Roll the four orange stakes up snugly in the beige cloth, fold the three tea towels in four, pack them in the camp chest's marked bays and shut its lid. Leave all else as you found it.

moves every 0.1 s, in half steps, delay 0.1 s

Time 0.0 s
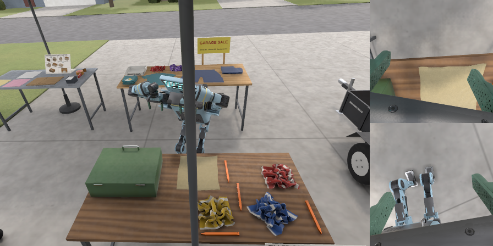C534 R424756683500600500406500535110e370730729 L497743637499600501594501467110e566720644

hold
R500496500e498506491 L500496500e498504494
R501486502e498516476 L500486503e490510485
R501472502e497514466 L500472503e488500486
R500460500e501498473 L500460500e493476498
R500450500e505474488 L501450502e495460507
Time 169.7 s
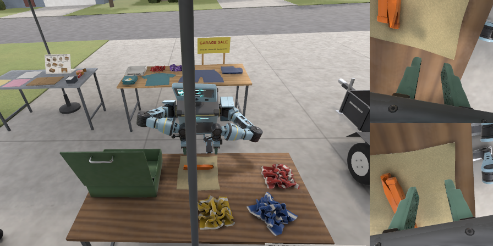C534 R486796582500600500504500600038e413726599 L548796579500600499504501600030e621759588

Le511442504
Le510442505
L502500499e508444506
Le502444506
Le498444507
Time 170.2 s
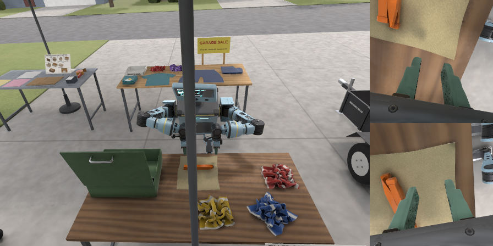C534 R486796582500600500504500600038e413726599 L548796579500600500504500600030e623743590

Le498452507
hold
hold
hold
hold
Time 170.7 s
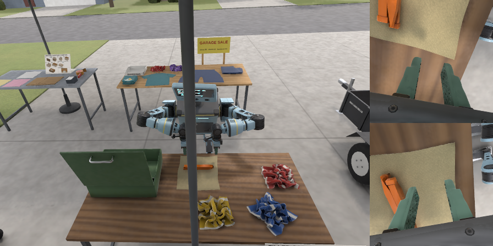C534 R486796582500600500504500600038e413726599 L548796579500600500504500600030e623737591

R497510505500500500490 L494510505
R498522513 L486522512
R497536521 L477536520
R497544524 L471544525500502500500
R496548520501502502500 L474546522
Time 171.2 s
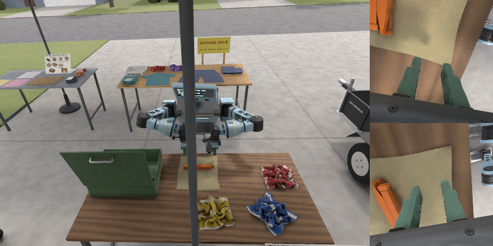C534 R486802585500600500504500600028e413728598 L544802582500600500504500600030e621739589

R497546515e506514492 L482544516
R499544508500500500500 L491544508
R500540503 L495542504
R501534502 L496532501e493512495
R501524502 L497522500
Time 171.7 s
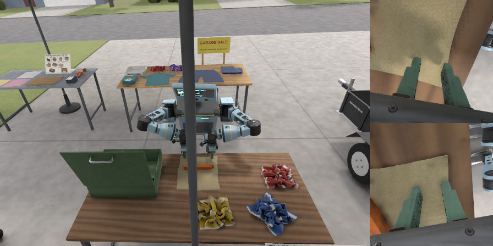C534 R485815588499600500505500600028e414735596 L540814585500600500504500600030e616746585

R500512500 L498510501
R500502500
hold
hold
R500502500 L500502500
R500506500 L500506500
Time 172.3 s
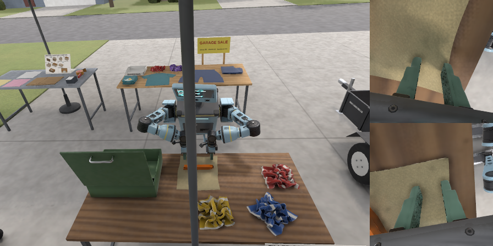C534 R485816588499600500505500600028e414736595 L540816585500600500505500600030e615747585

R500508500 L502508499
R500510500 L502510499
R500510500 L500510500
R500510500 L500510500
R500500500 L500500500
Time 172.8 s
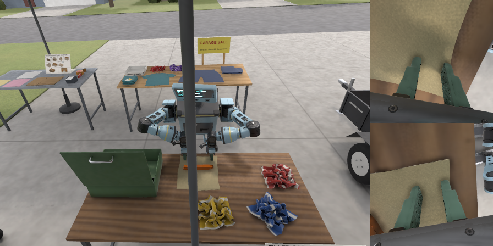C534 R485818588499600500505500600028e414737595 L540818585500600500505500600030e615748585

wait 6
R500502500 L500502500
hold
R500504500 L500504500
hold
hold
hold
L500506500
R500506500
hold
hold
R500504500500500500497 L500504500500500500497
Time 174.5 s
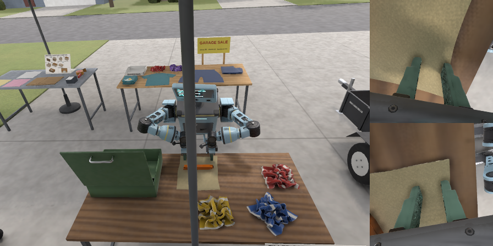C534 R485818588499600500505500600028e414737595 L540818585500600500505500600030e615748585

R500504497
L500504497500500500497
R500504497500500500497
L500504497500500500497
R500506500500500500497
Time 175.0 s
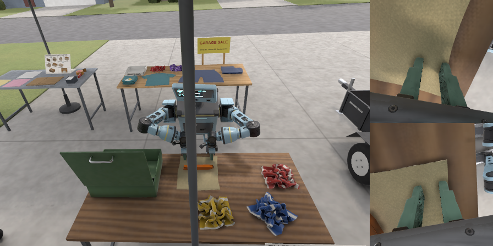C534 R485818587500600501505499600023e414737595 L540818585500600500505500600021e615748585

L500506497498500501497
R500504500500500500497
L502504499499500498497
R499506498500500500497
L502504499500500500497
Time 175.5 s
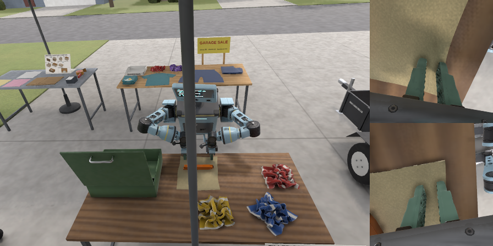C534 R486818588500600501505499600015e414737595 L540818585500600500505500600016e615748585

R499504498498500501497
L499504498500500500497
R499504498500500500497
L500504497500500500497
R500506500500500500497
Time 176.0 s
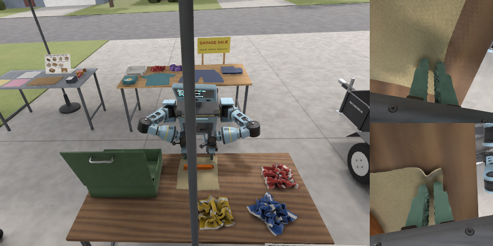C534 R485818587500600500505500600009e414737595 L540818585500600500505500600004e615748585

L502504499499500498497
R500504500500500500497
L500506500500500500500
hold
L502504499
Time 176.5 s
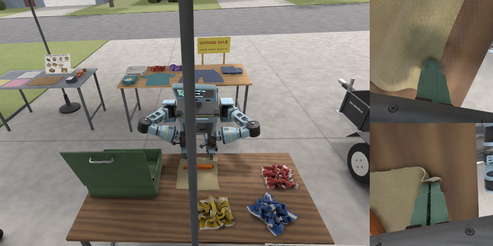C534 R486818587500600500505500600002e414737595 L540818585500600500505500600000e615748585

R499506498
R499506498501500502508
L500504497
R499504498
R499504496 L500506497
L502506496
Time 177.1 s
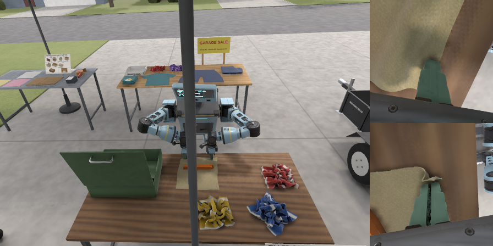C534 R485818587499600500505500600003e414737595 L540818585500600500505500600000e615748585

hold
R500506497 L502504496
R499506496
L499506496
R499504496
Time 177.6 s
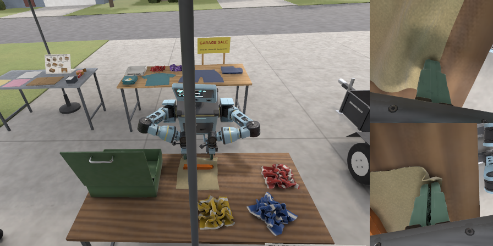C534 R485818587499600500504500600003e414737595 L540818584500600500505500600000e615749585

L500504497
L502504496
R499506496
L500506497
R499504496 L500506497
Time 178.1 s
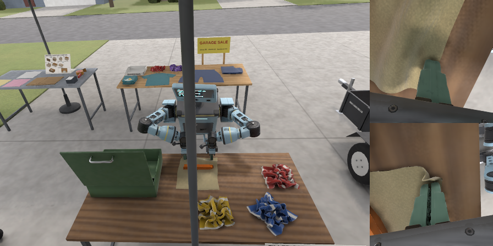C534 R485818586499600500504500600003e414738595 L540818584500600500505500600000e615749585

hold
R499506496 L502504496
R499506496
L499506496
R499504496
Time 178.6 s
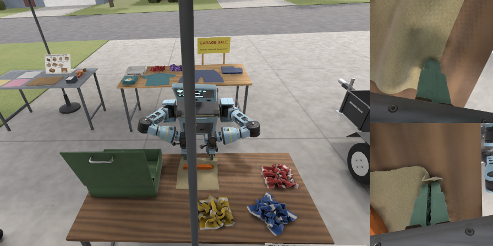C534 R485818586499600500505500600003e414738595 L540818583500600500505500600000e615749585

L500506497
R499506496 L502504496
hold
R499504496
L500506497
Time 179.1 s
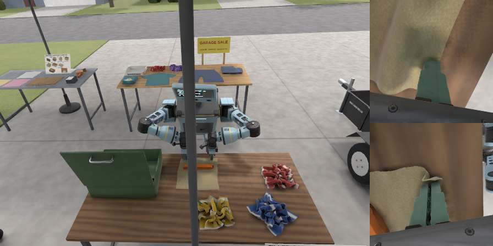C534 R485818585499600500505500600003e414738595 L540818583500600500505500600000e615749585

L500506494
R500506497
L500504497
R499506496 L500504497
hold
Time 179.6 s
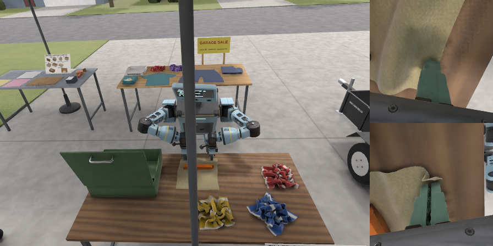C534 R485818585499600500505500600003e414738595 L540818583500600500505500600000e615749585

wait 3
L501504502
L501504507
L501504510
L502506511
L502504511
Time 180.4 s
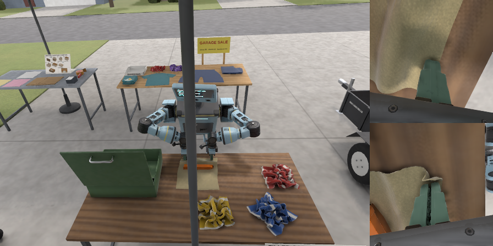C534 R485818585499600500505500600003e414738595 L540818584500600500505500600000e615749585

L500504513
L500504513
L502504511
L502506511
L502504511
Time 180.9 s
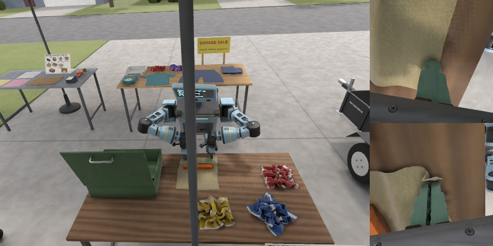C534 R485818585499600500505500600003e414738595 L540818587500600500505500600000e616749585

hold
L500504503
hold
hold
hold
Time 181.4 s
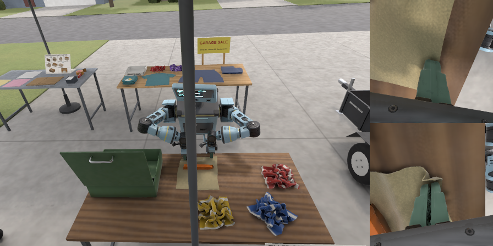C534 R485818585499600500505500600003e414738595 L540818588500600500505500600000e615749585

L501500502
L501496502
L500494500
L499494498
hold
hold
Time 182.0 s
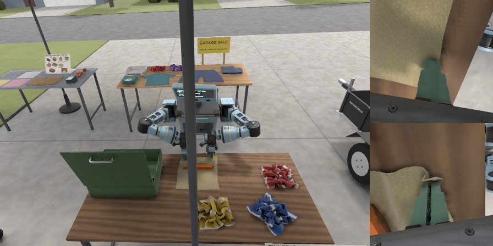C534 R485818585499600500505500600003e414738595 L540817588500600500505500600000e616748585

hold
L499498493500500500540
L500496484500500500540
L500498482500500500538
L500500482
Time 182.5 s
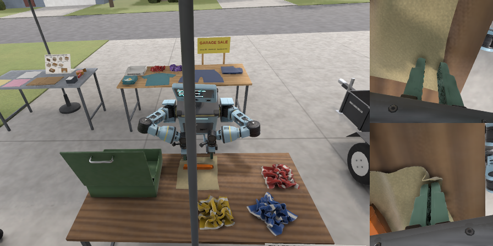C534 R485818585499600500505500600003e414738595 L540816586500600500505500600026e616748585

L498502483
L497502484
L499504490
L500506497
L500508500
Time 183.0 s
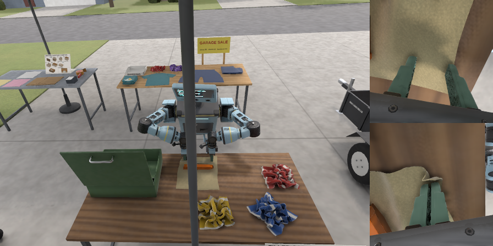C534 R485818585499600500505500600003e414738595 L540817583500600500505500600042e615749585

L500506500
hold
hold
L499502498
L499504498
L500506500
L500508500
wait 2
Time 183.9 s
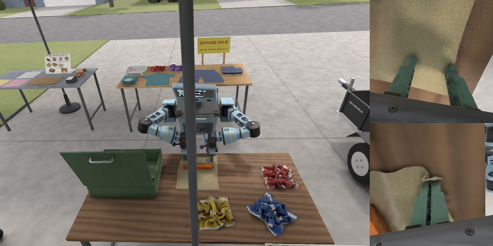C534 R485818585499600500505500600003e414738595 L540818583500600500505500600042e615749585

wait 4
L500506500500500500497
L500506497
L500508497497498500497
hold
L500506497500500500497
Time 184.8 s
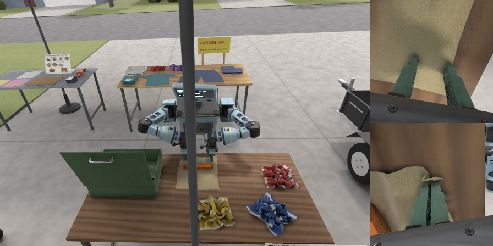C534 R485818585499600500505500600003e414738595 L540818583500600500505500600037e615750585

hold
L500508497500500500497
hold
L502506499497500500497
hold
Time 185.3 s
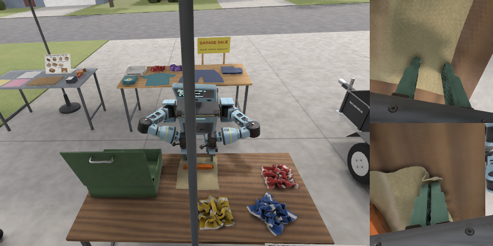C534 R485818585499600500505500600003e414738595 L540818583500600501505499600029e615750585

L500508497499500498497
hold
L500508497500500500497
L500506497
L500506497500498500497
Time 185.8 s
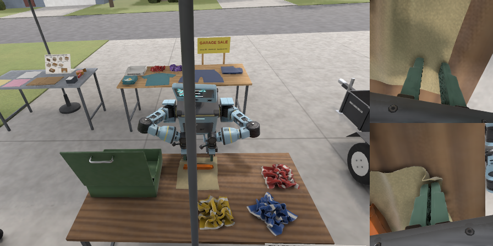C534 R485818585499600500505500600003e414738595 L540818583500600500505500600023e615750585

hold
L500508497497500500497
hold
L502508499500500500497
hold
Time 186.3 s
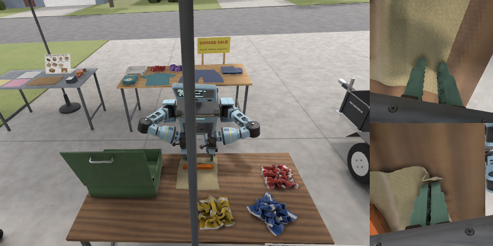C534 R485818585499600500505500600003e414738595 L540818583500600500505500600015e615750585

L500506497500500500497
hold
L500508497499500498497
hold
L502508499500500500497
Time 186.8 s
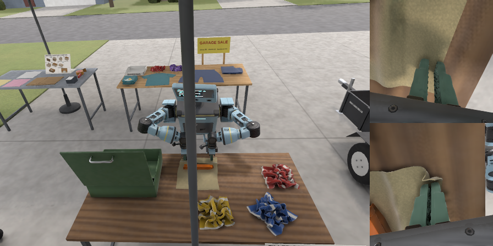C534 R485818585499600500505500600003e414738595 L540818583500600500505500600010e615750585

hold
L500506497500498500497
hold
L500508497499500498500
hold
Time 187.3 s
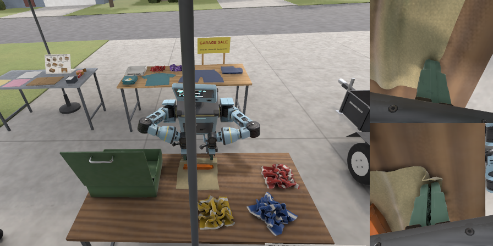C534 R485818585499600500505500600003e414738595 L540818583500600500505500600000e615750585

hold
hold
L502508496
hold
L502506496
hold
L500508494
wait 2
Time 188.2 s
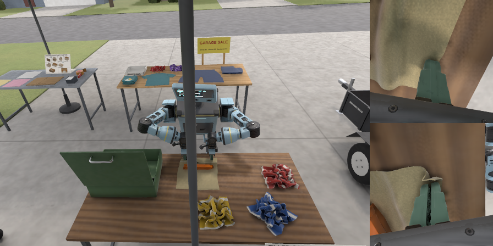C534 R485818585499600500505500600003e414738595 L540818582500600500505500600000e615750585

L500506497
L502506496
L500508494
hold
L500506497
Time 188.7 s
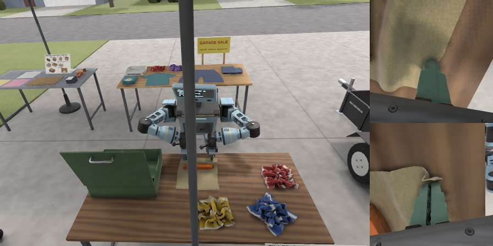C534 R485818585499600500505500600003e414738595 L540818582500600500505500600000e615750585

hold
L502508496
hold
L502506496
hold
L499508496
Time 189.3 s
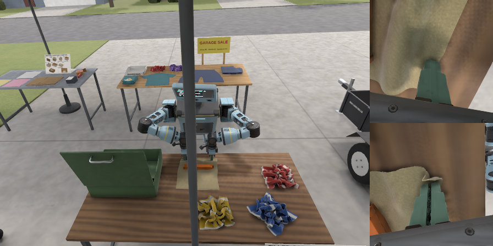C534 R485818585499600500505500600003e414738595 L540818582500600500505500600000e615750585

hold
L500508497
L502506496
hold
L500508494
hold
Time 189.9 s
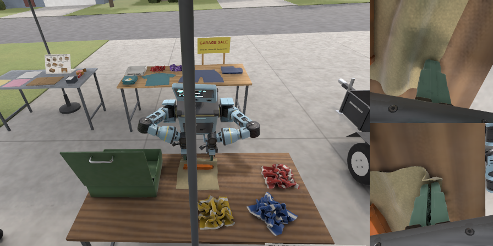C534 R485818585499600500505500600003e414738595 L540818581500600500505500600000e615750585

hold
hold
L502506496
hold
L500508494
hold
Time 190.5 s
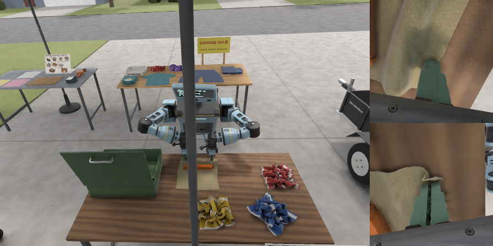C534 R485818585499600500505500600003e414738595 L540818580500600500505500600000e615750585

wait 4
L502506499
L501506504
L501504510
L500504513
L500504513
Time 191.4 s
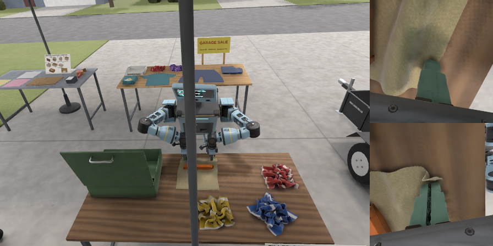C534 R485818585499600500505500600003e414738595 L540818582500600500505500600000e615750585

L502504514
L502504514
L500504513
L500504513
L502504514
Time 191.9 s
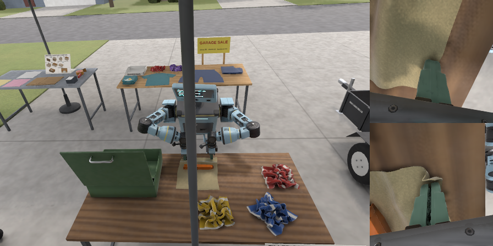C534 R485818585499600500505500600003e414738595 L540818585500600500505500600000e615750585

L502504514
L500504513
L501504510
hold
hold
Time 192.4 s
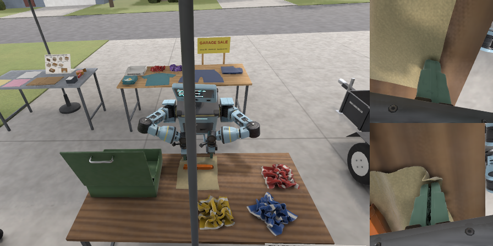C534 R485818585499600500505500600003e414738595 L540818588500600499505501600000e615750585

hold
hold
L501500502
L501496502
L500492500
L499492498
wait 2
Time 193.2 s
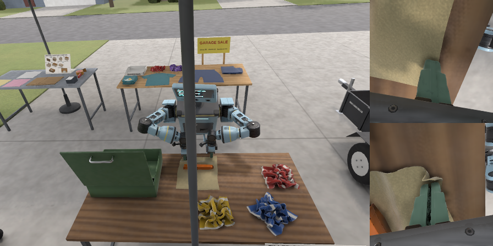C534 R485818585499600500505500600003e414738595 L540816588500600500505500600000e615749585

hold
L501498492500500500540
L500498484
L500498482501500502500
L498500483504500502500
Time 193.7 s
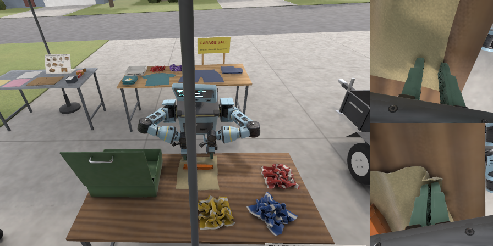C534 R485818585499600500505500600003e414738595 L540816586500600500505500600036e616749585

L498502486
L499504490
L500504494
L500506497
L502506499
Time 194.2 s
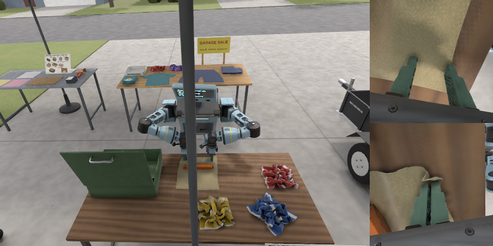C534 R485818585499600500505500600003e414738595 L540816583500600501505499600040e616750585

hold
L500502500
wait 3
L500502500
L500504500
L500506500
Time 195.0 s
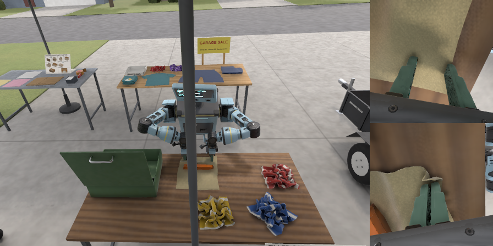C534 R485818585499600500505500600003e414738595 L540818584500600501505499600040e616751585

L499508498
L499508498
hold
hold
hold
L502506499
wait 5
L500508497502500499497
hold
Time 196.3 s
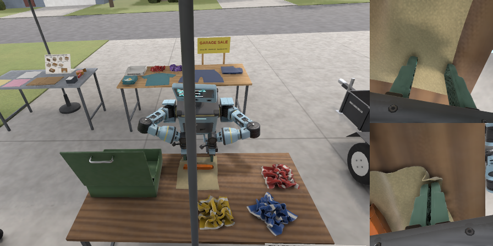C534 R485818585499600500505500600003e414738595 L540818584499600501505499600040e616751585

L502506499500500500497
L500506497
L500506497500500500497
hold
L500508497500500500497
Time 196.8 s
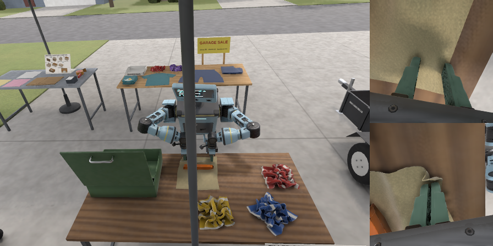C534 R485818585499600500505500600003e414738595 L540818583499600501505499600032e616751585

hold
L500506497500500500497
hold
L502506496500500500497
hold
